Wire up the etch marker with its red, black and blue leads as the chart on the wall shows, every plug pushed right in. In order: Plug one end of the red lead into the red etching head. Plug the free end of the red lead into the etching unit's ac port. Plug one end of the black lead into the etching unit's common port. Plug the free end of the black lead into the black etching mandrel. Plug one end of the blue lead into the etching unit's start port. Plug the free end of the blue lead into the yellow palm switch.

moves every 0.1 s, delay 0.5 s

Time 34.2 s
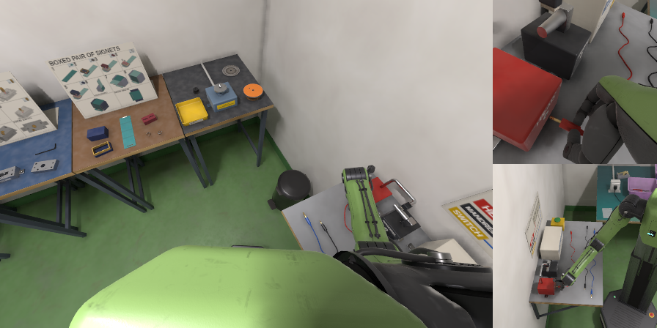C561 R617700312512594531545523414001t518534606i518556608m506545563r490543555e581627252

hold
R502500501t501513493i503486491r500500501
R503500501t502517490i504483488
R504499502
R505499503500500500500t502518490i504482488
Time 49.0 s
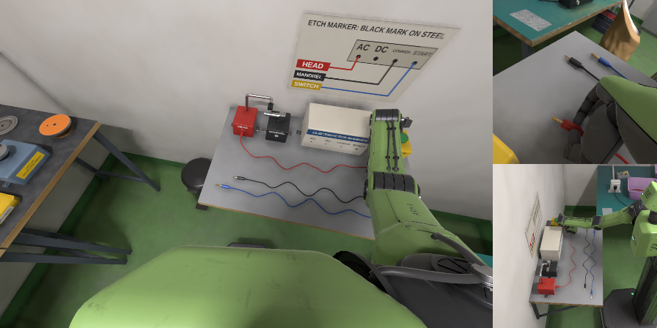C561 R626665336521596517504517401002t518534606i519556608m507545563r490543556e586605288

R499500500500498500500
R498499501502494500500
R496499501503489499500
R493498501504486499500
R489498501504484499500
R486497503504483500500
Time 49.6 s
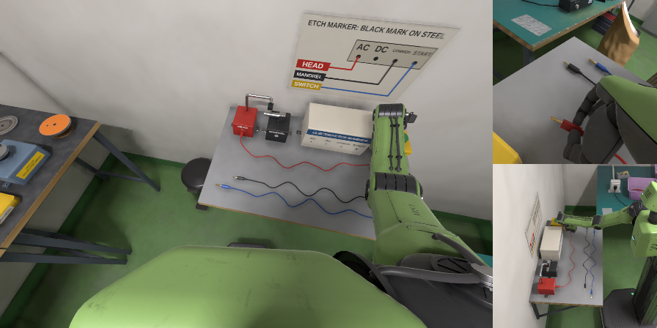C561 R627661336522596517504517402002t518534606i519556608m507545563r490543556e587605287

R483497504504483501500
R480497506503483502500t501505498i501495497
R477498506503483502500t501504498i501496497
R476498507503483502500
R474497507503482503500m500500501
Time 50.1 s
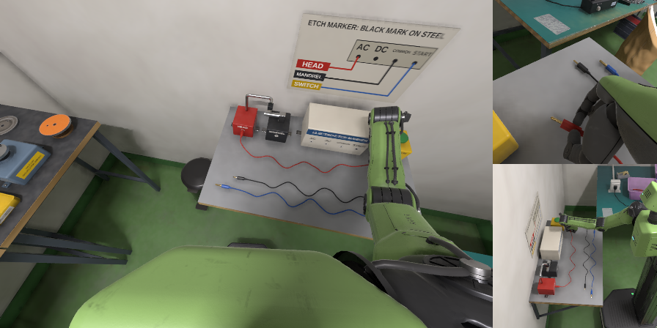C561 R624660337518595527525522406002t518534606i519556608m507545563r490543556e586612280

R472496508502483504500i500495497
R470497509502483504500i500496498
R469498508503483504500
R468499508503483504500t500503498
R468499508502483504500
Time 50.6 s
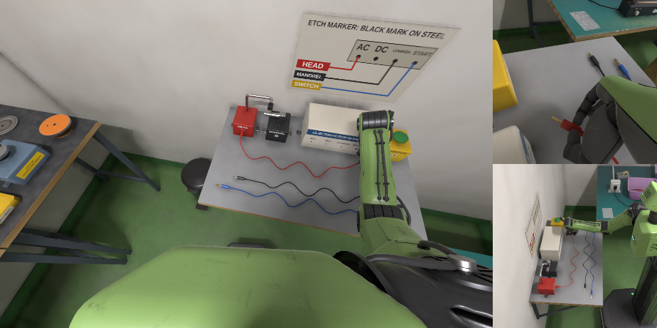C561 R612659340505593536552529420002t518534606i519556608m507545563r490543556e583618272

R468500507502483504500
R467501507502483504500
R466502507502483505500
R465505506502484505500
R466507506503485505500
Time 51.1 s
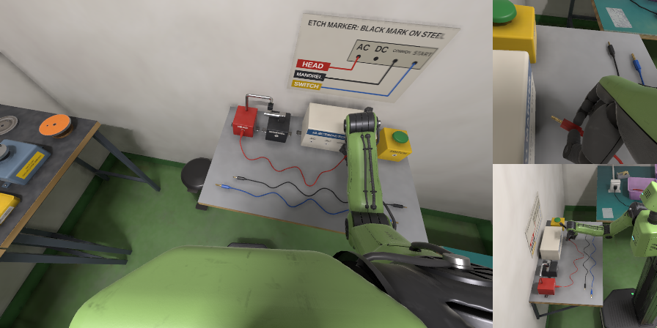C561 R594657344484591539574537444002t518534606i519557608m507545564r490543556e575624269

R470509505502486504500
R477508505502489503500
R483507504501492502500
R489505502501495502500
hold
